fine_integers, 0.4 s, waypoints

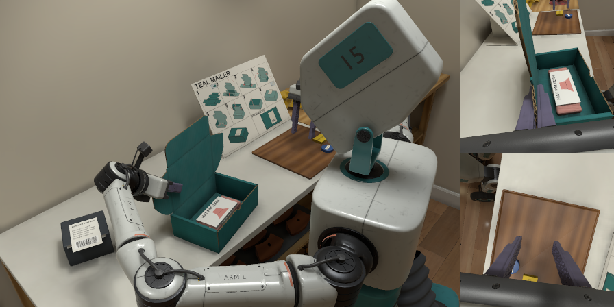R 380 -465 902, 3 14 -99, 98 -19 0, 61. L 551 65 952, 0 -79 -61, -100 0 0, 3. Base. Camera -58 747 1606, 45 -72 -52, -86 -50 -5
38034,-46483,90151,-23494,-19464,-1696,6134,55089,6550,95194,16764,-16807,8222,250,0,0,0

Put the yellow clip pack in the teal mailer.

35777,-55956,89394,-23785,-18800,-1958,6134,55073,6556,95158,16763,-16810,8208,44,-1,-3,-1
